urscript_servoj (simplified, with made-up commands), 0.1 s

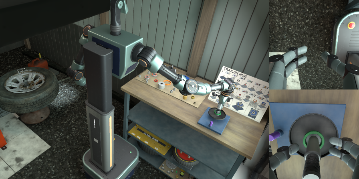R joints 26 52 49 45 -89 -37, 441 -670 942, -1 0 -100, 99 11 -1, 59, tips 0 -38 137, 12 38 138, -12 38 138. L joints -32 8 72 0 -41 89, 105 331 594, -2 12 -99, -8 -99 -12, 30, tips 0 24 145, 12 -23 147, -12 -23 147. Torso joints 821. Base. Camera -914 -858 2028, 64 45 -62, 61 -79 6
right: servoj([0.4554, 0.9071, 0.8639, 0.7808, -1.5578, -0.6488])
right: rq_move(135)
right: set_thumb([0.000, -0.038, 0.137])
right: set_index([0.012, 0.038, 0.138])
right: set_middle([-0.012, 0.038, 0.138])
left: servoj([-0.5593, 0.1463, 1.2597, 0.0052, -0.7211, 1.5606])
left: rq_move(195)
left: set_thumb([0.000, 0.024, 0.145])
left: set_index([0.012, -0.023, 0.147])
left: set_middle([-0.012, -0.023, 0.147])
set_torso([0.821])
set_base([0.000, 0.000, 0.0000])

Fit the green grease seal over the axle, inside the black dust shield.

right: servoj([0.4566, 0.9063, 0.8618, 0.7812, -1.5579, -0.6500])
right: rq_move(138)
right: set_thumb([0.000, -0.039, 0.140])
right: set_index([0.012, 0.035, 0.139])
right: set_middle([-0.012, 0.035, 0.139])
left: set_thumb([0.000, 0.024, 0.146])
set_base([0.000, 0.000, -0.0003])
